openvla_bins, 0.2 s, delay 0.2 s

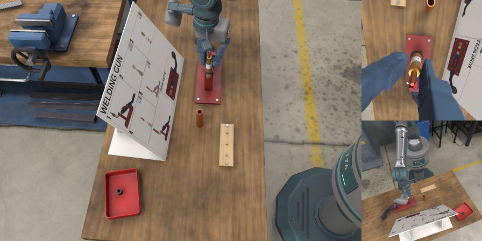R 74 -183 926, 6 50 87, -95 -23 20, 23. Base. Camera 928, -6 -49 -87

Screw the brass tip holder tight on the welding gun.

129 131 127 123 84 52 66 128 128 128
